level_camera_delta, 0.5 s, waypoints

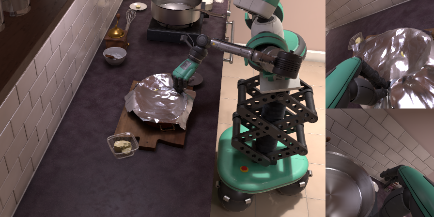R 183 890 2198, -34 94 11, -89 -35 29, 96, tips 15 -12 123, 21 106 124, 4 106 125, -13 107 122, -28 104 102. L 98 1089 1515, 0 100 1, 78 -1 63, 0, tips 14 -37 125, 24 -48 125, 6 -48 125, -10 -43 56, -22 -41 51. Camera 1176, 2 62 79, 100 -3 0

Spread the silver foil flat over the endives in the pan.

R500500500 L500500500t502483494i497507497m499507496r500500500l501501500
